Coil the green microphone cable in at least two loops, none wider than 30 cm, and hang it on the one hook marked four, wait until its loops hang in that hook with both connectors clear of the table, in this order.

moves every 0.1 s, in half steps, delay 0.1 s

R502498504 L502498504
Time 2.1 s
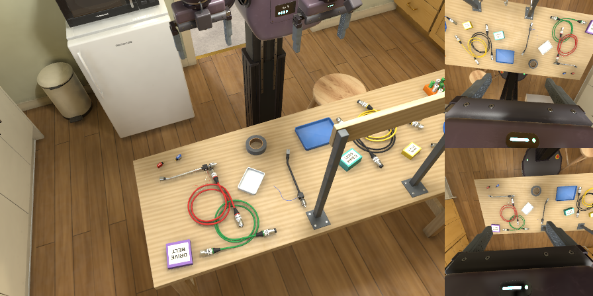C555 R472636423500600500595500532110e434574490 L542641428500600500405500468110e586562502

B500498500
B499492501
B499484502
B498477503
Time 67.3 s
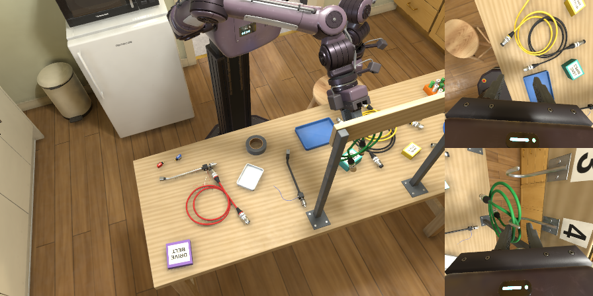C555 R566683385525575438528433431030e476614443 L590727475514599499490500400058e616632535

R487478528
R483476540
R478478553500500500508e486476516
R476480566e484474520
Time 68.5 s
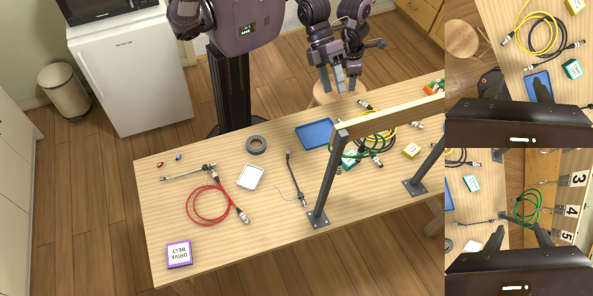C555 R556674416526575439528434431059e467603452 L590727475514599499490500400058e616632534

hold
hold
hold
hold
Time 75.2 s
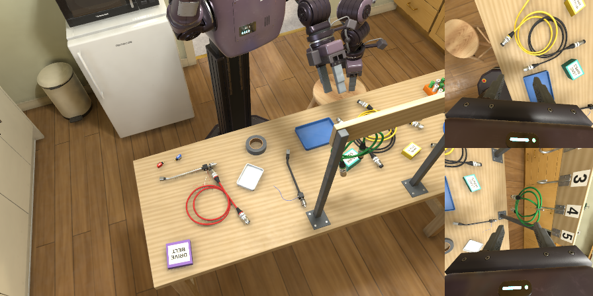C555 R556674416526575439529434431059e467603452 L590727475514599499490500400058e616632534

done
